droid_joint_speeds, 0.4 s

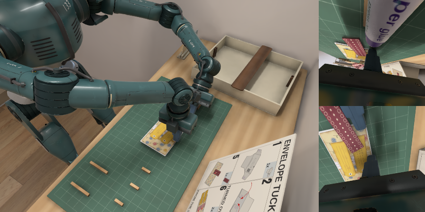R joints 94 -3 -115 56 -74 71 -35, 546 28 28, 4 0 -100, 100 1 4, 0. L joints 70 39 -83 74 -62 58 -70, 541 112 24, 1 -70 -72, 100 1 1, 0. Torso joints 336. Base. Camera 727 -378 665, -35 57 -74, 85 53 0

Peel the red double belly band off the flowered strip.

[0.11, 0.10, 0.04, 0.17, 0.02, 0.05, 0.05, 0.62, 0.02, 0.04, 0.02, 0.01, 0.02, 0.04, -0.02, 1.00, 0.001, 0.000, 0.000, -0.002]
